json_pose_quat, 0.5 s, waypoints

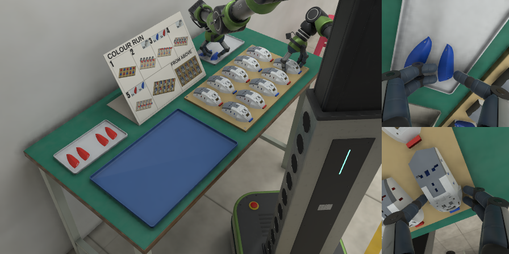R 503 -32 25, 4 2 -100, 41 -91 0, 68, tips 0 -43 146, 12 41 147, -12 42 147. L 626 305 6, -1 -3 -100, -36 -93 4, 27, tips 0 22 130, 12 -22 130, -12 -21 130. Base. Camera -892 500 1050, 71 -4 -70, -5 -100 0
{"right": {"position": [0.503, -0.032, 0.025], "rotation": [0.005, -0.977, -0.211, -0.019], "gripper": 0.068, "thumb": [0.000, -0.043, 0.146], "index": [0.012, 0.041, 0.147], "middle": [-0.012, 0.042, 0.147]}, "left": {"position": [0.626, 0.305, 0.006], "rotation": [0.018, 0.983, -0.185, -0.004], "gripper": 0.027, "thumb": [0.000, 0.022, 0.130], "index": [0.012, -0.022, 0.130], "middle": [-0.012, -0.021, 0.130]}, "base": [0.000, 0.000, 0.000]}

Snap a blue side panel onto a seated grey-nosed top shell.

{"right": {"position": [0.503, -0.033, 0.025], "index": [0.012, 0.042, 0.147]}, "left": {"position": [0.625, 0.305, -0.005], "rotation": [0.020, 0.982, -0.190, -0.005], "thumb": [0.000, 0.023, 0.129], "middle": [-0.012, -0.022, 0.130]}}
